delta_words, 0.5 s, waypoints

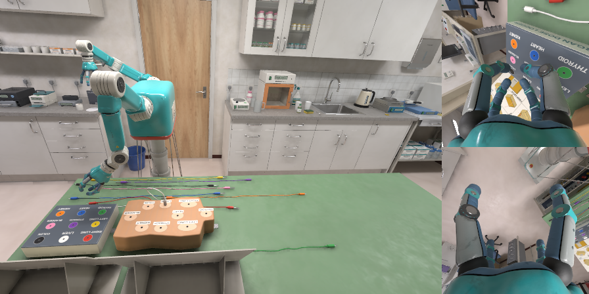R -833 289 1395, 1 100 0, 12 0 -99, 126, tips 0 -73 123, 72 0 123, 0 72 123, -72 0 123. L -554 601 697, -68 68 -27, 27 57 78, 26, tips 0 20 123, 20 0 123, 0 -20 123, -20 0 123. Base. Camera 1625, 2 47 88, 100 -5 0

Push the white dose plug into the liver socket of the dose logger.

R right 0t500500500m500500500 L left 119 down 32 away 40 tipnear 2 tipleft 2 open 1t500499500i500500500m500500500r500500500 B500500500
